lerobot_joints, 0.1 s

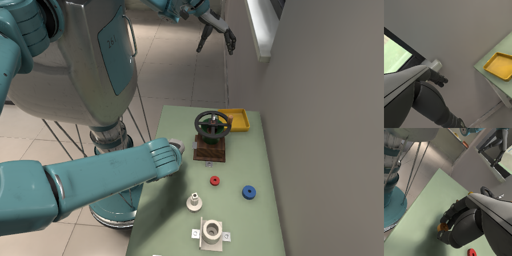R joints 91 77 -124 121 100 -28 -52, 317 -259 848, -1 0 -100, 22 98 0, 13, tips 16 32 124, 24 60 125, 6 59 125. L joints 43 35 -42 136 27 -109 57, 422 164 985, 0 0 -100, -100 0 0, 96, tips 15 12 123, 21 -106 124, 4 -106 125. Torso joints 328. Base. Camera 386 -591 1387, -3 67 -74, 100 7 2
{"right_j1.pos": 90.6, "right_j2.pos": 76.9, "right_j3.pos": -124.1, "right_j4.pos": 121.2, "right_j5.pos": 100.2, "right_j6.pos": -27.9, "right_j7.pos": -52.1, "right_grip.pos": 13, "right_thumb_x.pos": 15.6, "right_thumb_y.pos": 31.9, "right_thumb_z.pos": 124.0, "right_index_x.pos": 24.3, "right_index_y.pos": 60.1, "right_index_z.pos": 125.2, "right_middle_x.pos": 6.0, "right_middle_y.pos": 59.2, "right_middle_z.pos": 125.0, "left_j1.pos": 42.6, "left_j2.pos": 35.4, "left_j3.pos": -41.7, "left_j4.pos": 136.4, "left_j5.pos": 26.6, "left_j6.pos": -108.6, "left_j7.pos": 56.8, "left_grip.pos": 100, "left_thumb_x.pos": 15.2, "left_thumb_y.pos": 12.0, "left_thumb_z.pos": 123.1, "left_index_x.pos": 21.2, "left_index_y.pos": -105.7, "left_index_z.pos": 124.2, "left_middle_x.pos": 4.1, "left_middle_y.pos": -106.2, "left_middle_z.pos": 125.3, "t1.pos": 327.6, "forward.pos": 0.0, "left.pos": 0.0, "turn_left.pos": 0.0}

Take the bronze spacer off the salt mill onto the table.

{"right_j1.pos": 86.2, "right_j2.pos": 73.8, "right_j3.pos": -124.4, "right_j4.pos": 117.6, "right_j5.pos": 101.1, "right_j6.pos": -23.6, "right_j7.pos": -54.9, "right_grip.pos": 0, "right_thumb_x.pos": 17.8, "right_thumb_y.pos": 48.0, "right_thumb_z.pos": 118.9, "right_index_x.pos": 22.7, "right_index_y.pos": 52.7, "right_index_z.pos": 123.1, "right_middle_x.pos": 6.3, "right_middle_y.pos": 52.3, "right_middle_z.pos": 121.9, "left_j1.pos": 42.6, "left_j2.pos": 35.4, "left_j3.pos": -41.7, "left_j4.pos": 136.4, "left_j5.pos": 26.6, "left_j6.pos": -108.6, "left_j7.pos": 56.8, "left_grip.pos": 100, "left_thumb_x.pos": 15.2, "left_thumb_y.pos": 12.0, "left_thumb_z.pos": 123.1, "left_index_x.pos": 21.2, "left_index_y.pos": -105.7, "left_index_z.pos": 124.2, "left_middle_x.pos": 4.1, "left_middle_y.pos": -106.2, "left_middle_z.pos": 125.3, "t1.pos": 327.7, "forward.pos": 0.0, "left.pos": 0.0, "turn_left.pos": 0.0}
